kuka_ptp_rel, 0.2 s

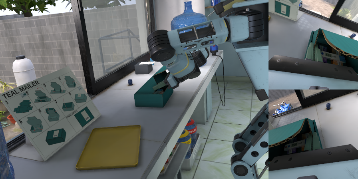R joints 91 26 -105 122 -4 -95 107, 490 -71 109, 89 1 -45, -2 -100 -6, 2. L joints 111 26 -129 127 4 -95 129, 489 134 105, 90 5 -44, 8 -100 5, 2. Torso joints 425. Base. Camera 62 1327 524, 40 -86 -31, -92 -38 -11

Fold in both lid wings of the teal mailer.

R: GRIP(0.1)
L: PTP_REL {A1 -0.13, A2 -0.10, A3 0.04, A4 -0.06, A5 -0.05, A6 -0.29, A7 0.09}
L: GRIP(0.2)
